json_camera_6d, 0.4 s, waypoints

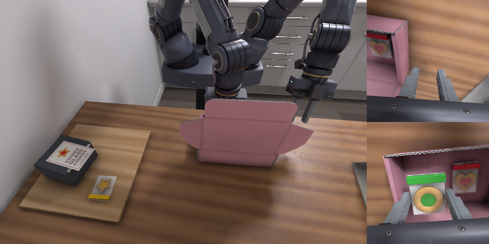R 119 3 625, 3 69 72, 99 7 -11, 58. L 350 -13 608, -9 89 46, 99 11 -2, 30. Base. Camera 563, -4 -69 -72
{"right": {"position": [0.119, 0.003, 0.625], "rotation": [0.123, -0.722, 0.681, 0.992, 0.065, -0.110], "gripper": 0.058}, "left": {"position": [0.350, -0.013, 0.608], "rotation": [0.071, -0.451, 0.890, 0.994, 0.110, -0.023], "gripper": 0.030}, "base": [0.000, 0.000, 0.000]}

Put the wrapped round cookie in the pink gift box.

{"right": {"position": [0.127, 0.057, 0.676], "rotation": [0.105, -0.725, 0.681, 0.994, 0.049, -0.101], "gripper": 0.054}, "left": {"position": [0.349, -0.013, 0.608], "rotation": [0.071, -0.443, 0.894, 0.994, 0.108, -0.026], "gripper": 0.030}, "base": [0.000, 0.001, 0.001]}
